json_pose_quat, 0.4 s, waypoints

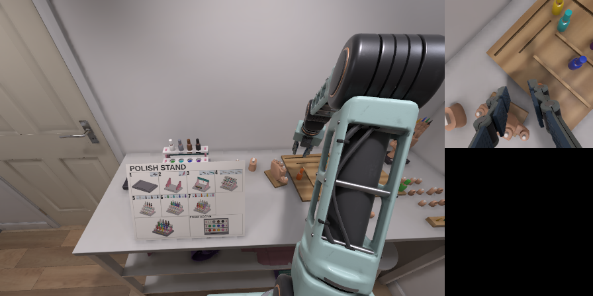R 592 -239 182, 34 -18 -92, -49 -87 -1, 31. Base. Head -2 40. Camera 5 132 713, 76 -3 -65, -3 -100 0
{"arm": {"position": [0.592, -0.239, 0.182], "rotation": [0.047, 0.948, -0.247, 0.194], "gripper": 0.031}, "base": [0.000, 0.000, 0.000], "head": [-0.034, 0.703]}

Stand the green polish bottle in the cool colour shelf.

{"arm": {"position": [0.560, -0.385, 0.166], "rotation": [0.074, 0.916, -0.326, 0.222]}}
